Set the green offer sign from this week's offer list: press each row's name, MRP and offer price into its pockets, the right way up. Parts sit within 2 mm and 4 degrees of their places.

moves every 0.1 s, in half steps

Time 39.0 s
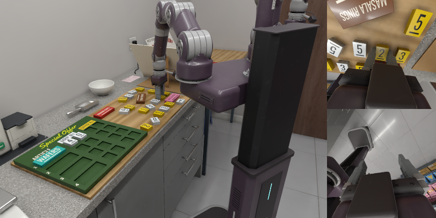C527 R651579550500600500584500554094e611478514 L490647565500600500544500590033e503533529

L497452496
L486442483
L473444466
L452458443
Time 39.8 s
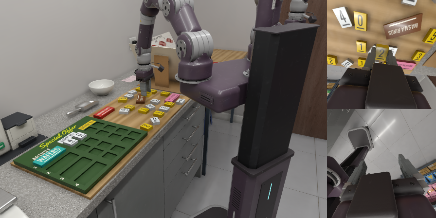C527 R651578550500600500584500554094e611478514 L471633541500600501544499590033e491516514

L412498396
L412500396
L413500394
L413498394
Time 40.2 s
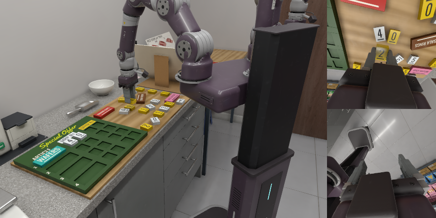C527 R651578550500600500584500554094e611478514 L453633519501600501544499590033e479514501

L413500394
L414500396
L414500396
L412502396
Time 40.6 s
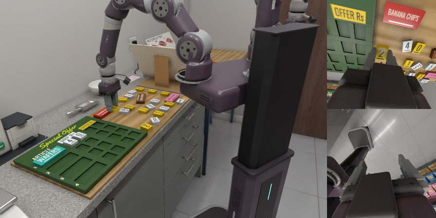C527 R651578550500600500584500554094e611478514 L436633497501600501544499590033e467515486

L414508396499498502500
L422514406
L431518418499500502500
L451522440
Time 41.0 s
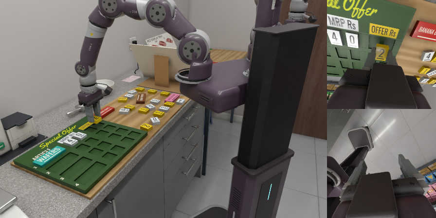C527 R651578550500600500584500554094e611478514 L421636478501600501544499590033e459520473

L468522459
L484514480
hold
hold
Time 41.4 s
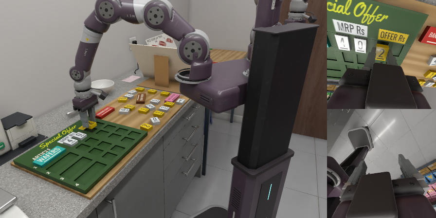C527 R651578550500600500584500554094e611478514 L418639474500600500544500590033e456524470

hold
hold
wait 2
L503500502
hold
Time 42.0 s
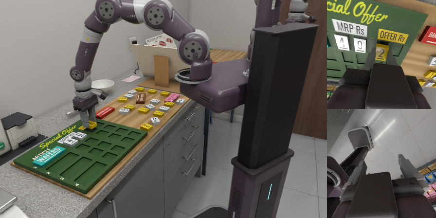C527 R651578550500600500584500554094e611478514 L418639475500600500544500590033e456524470

hold
hold
L500508500
L499518502
L500522500
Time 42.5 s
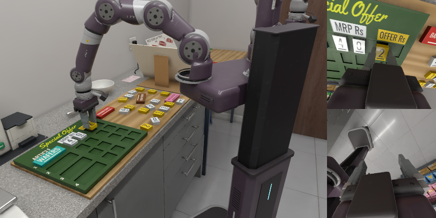C527 R651578550500600500584500554094e611478514 L418641475500600500544500590033e455526470

L500518500
L500514500
L503512499
L503506499
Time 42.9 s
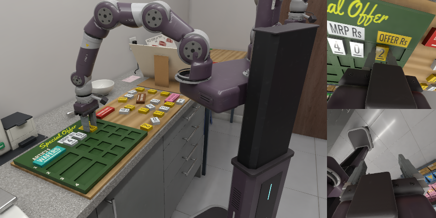C527 R651578550500600500584500554094e611478514 L418645475500600500544500590033e454529470

L503502499
hold
hold
L503502499500500500514
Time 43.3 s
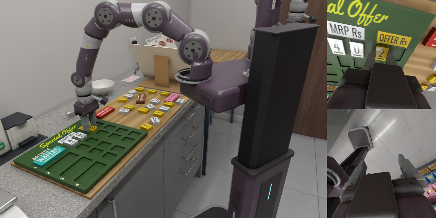C527 R651578550500600500584500554094e611478514 L418645475500600500544500590035e454529470

L503502499500500500507
hold
hold
L502484501
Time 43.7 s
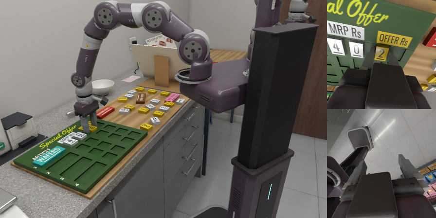C527 R651578550500600500584500554094e611478514 L418645475500600500544500590040e454530470

L502460501
L507446508500494500500
L515454522500482500500
L528468543500464500513
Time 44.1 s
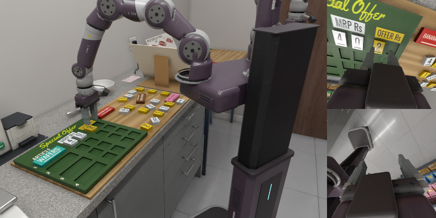C527 R651578550500600500584500554094e611478514 L420636478500600500536500593040e457522471

L542480567500446500500
L554488588500432500500
L564494598501424498500
L569496603501420498500
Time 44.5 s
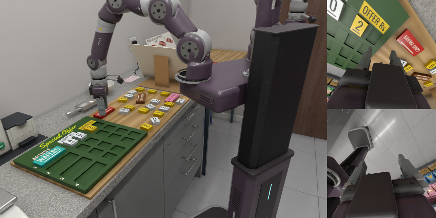C527 R651578550500600500584500554094e611478514 L431634497499600500486500599053e463518482

Re500502500 L566498603501418498500e531492572
L565500605501416498500
L566506603501418498500
L564512598501422498500
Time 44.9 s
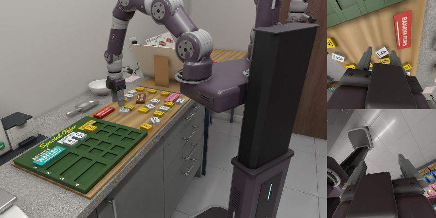C527 R651578550500600500584500554094e610478514 L443634519499600499433500574053e471517498

L559518588501430498500
L546522569503444499500
L533524548503460499500
L518520529502476501500
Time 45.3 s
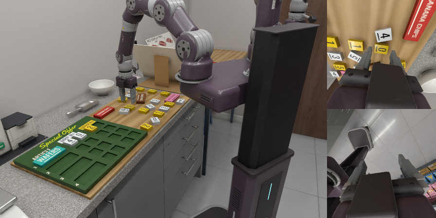C527 R651578550500600500584500554094e610478514 L451639533500600499411500545053e476522508

hold
hold
hold
L501498498
hold
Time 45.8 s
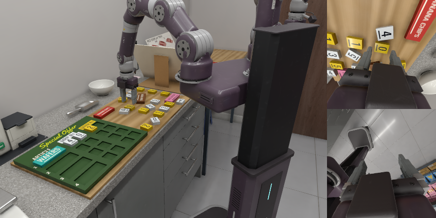C527 R651578550500600500584500554094e610478514 L452640534499600500410500543053e477523509

L501502498
L501516498
L499532497
L499536497
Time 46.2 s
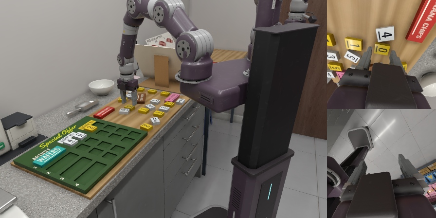C527 R651578550500600500584500554094e610478514 L452643534500600500410500543053e476526510

L498530499
L501516498
L501504498500500500460
L501496498500500500460
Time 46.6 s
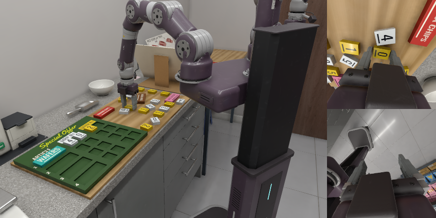C527 R651578550500600500584500554094e610478514 L451648534500600500410500543046e475530511

L501496498500500500460
L501498498502500501490
L501494498502500501490
L501474498500500500490
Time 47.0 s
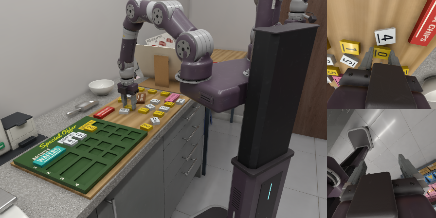C527 R651578550500600500584500554094e610478514 L452647534500600500410499543045e475529511

L499452497
L491442483
L480446466
L464460441
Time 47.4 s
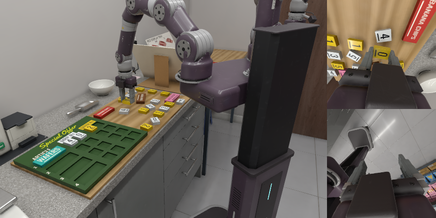C527 R651579550500600500584500554094e610478514 L450637531499600500410499543045e476520506

L451476420
L439486404
L434492397
L433498394500500500500
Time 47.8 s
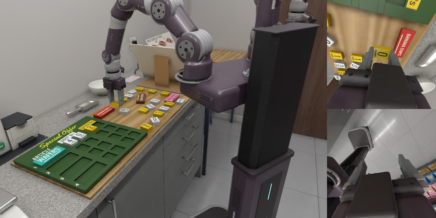C527 R651578550500600500584500554094e611478514 L438633512500600500410500543045e469517494

L435504395
L442512403
L448518416
L462524437
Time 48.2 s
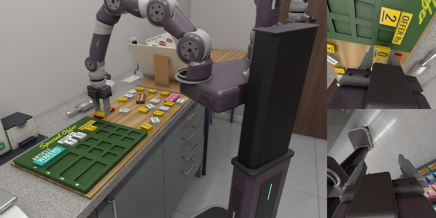C527 R651578550500600500584500554094e611478514 L427636492501600501410500543045e461519481

L474522460
L487514481
hold
hold
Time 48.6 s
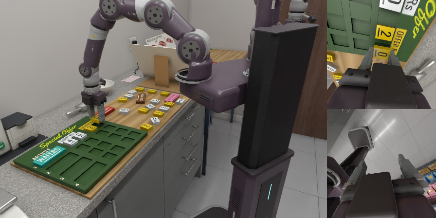C527 R651578550500600500584500554094e610478514 L423639486500600500410500543045e458523477

L503498499
L503500499
L501510498
L501520498
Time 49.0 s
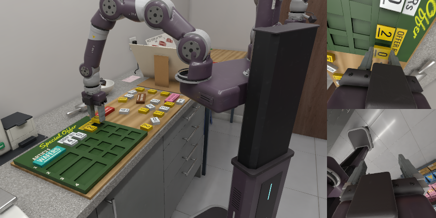C527 R651578550500600500584500554094e610478514 L423640486500600500410500543045e458523478

L501520498
L503516499
L503514499
L503514499
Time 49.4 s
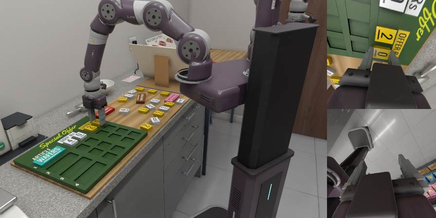C527 R651578550500600500584500554094e610478514 L423644486500600500410500543045e457527478

hold
hold
hold
L501502498500502500514
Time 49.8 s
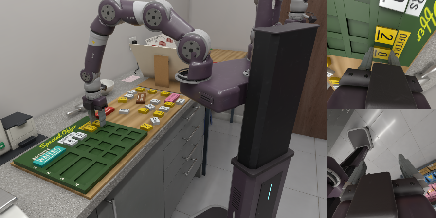C527 R651578550500600500584500554094e610478514 L423645486500600500410500543045e456527478

L501502498500502500507
hold
hold
L502484501
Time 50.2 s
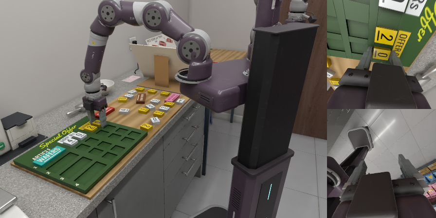C527 R651578550500600500584500554094e610478514 L423645486500600500410500544052e456528478

L502458501
L501446510
L502454524
L501472556
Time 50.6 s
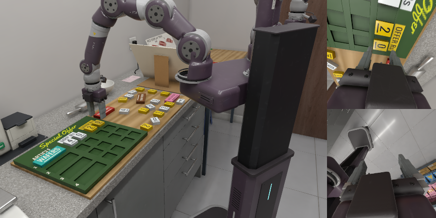C527 R651578550500600500584500554094e610478514 L423636489500600500410500544052e459521479

L499486591
L499500616
L499512624
L500520606
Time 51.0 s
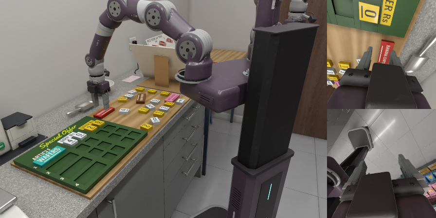C527 R651578550500600500584500554094e610478514 L422637513500600499410500544052e462525492

L502524570
L503520536
L500510512
hold
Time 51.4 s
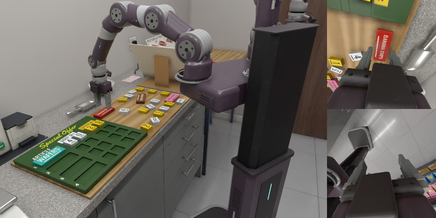C527 R651578550500600500584500554094e610478514 L422640520500600500410500544052e462531497

hold
hold
L501516498
L499532497
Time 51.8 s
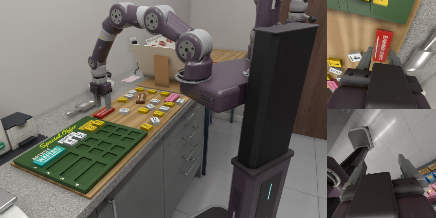C527 R651578550500600500584500554094e610478514 L422642520500600500410500544052e462532497

L499536497
L502528497
L502516497
L501504498500500500460
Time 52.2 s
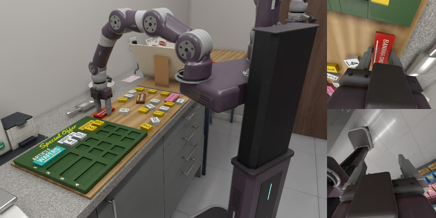C527 R651578550500600500584500554094e610478514 L421648520500600500410500544052e460538498

L501498498500500500460
L503498499502500501460
L501498498502500501490
L501494498500500500490
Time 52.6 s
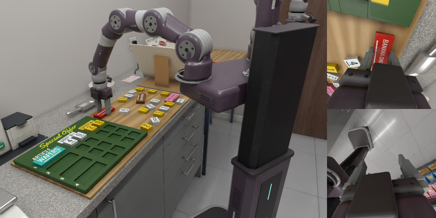C527 R651578550500600500584500554094e610478514 L422648520500600500410500544045e460538498

L501474498500500500490
L499452497
L499440481
L496442459
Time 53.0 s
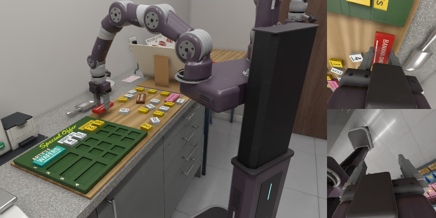C527 R651578550500600500584500554094e610478514 L421638518499600501410499544045e462531496

L491458426
L486474398
L481484379
L479488369
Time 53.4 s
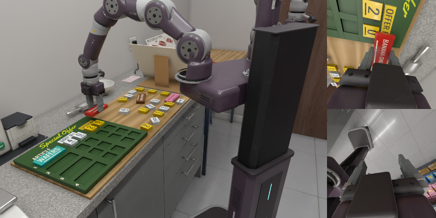C527 R651578550500600500584500554094e610478514 L418633496500600501410499544045e460523484

L480494365
L481498366
L481498366
L481498366
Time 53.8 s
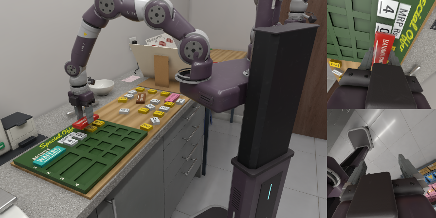C527 R651578550500600500584500554094e611478514 L415633468500600501410500544045e457521467

L481498366
L480500367
L479502366
L480506367
